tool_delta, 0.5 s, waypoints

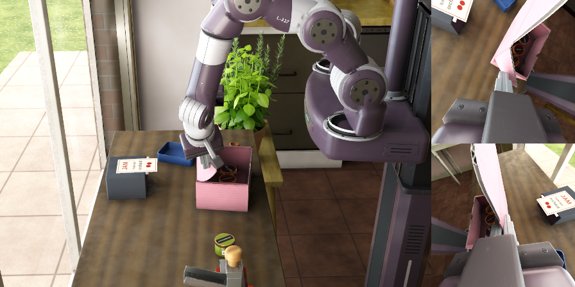R -27 696 1434, -5 53 -85, -100 1 6, 8. L -26 699 1209, 7 86 50, 96 -20 21, 0. Base. Camera 871, 0 47 88, 100 0 0

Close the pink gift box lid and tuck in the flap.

R497484502486500482492 L512543533498510485500 B500500500
